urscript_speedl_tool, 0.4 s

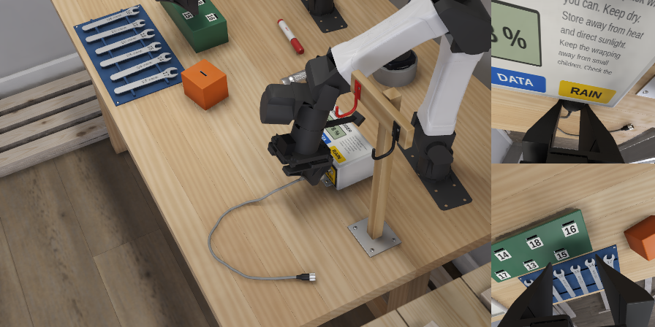R -193 947 1368, -4 100 -6, 30 -4 -95, 75. L 61 1030 878, -24 96 -12, 45 0 -89, 31. Camera 1068, -5 75 66, 100 7 0

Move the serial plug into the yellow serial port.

speedl(in_tool([0.000, 0.000, 0.000, 0.00, 0.00, 0.00]), a=5) # right
rq_move(0) # right
speedl(in_tool([0.004, 0.000, 0.000, 0.01, 0.00, 0.00]), a=5) # left
rq_move(184) # left
